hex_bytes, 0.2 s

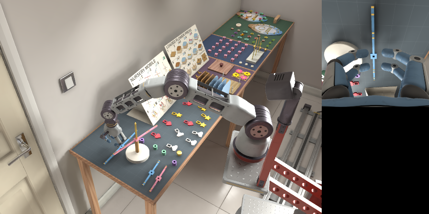R -252 1186 1102, 0 100 7, -86 -4 51, 26, tips 18 -21 130, 18 21 131, -18 21 130, -18 -21 131. Base. Camera 2047, 0 64 76, 100 0 0

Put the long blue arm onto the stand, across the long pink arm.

8227D894085B874830CBF800800800800800800800800800800800800800800800
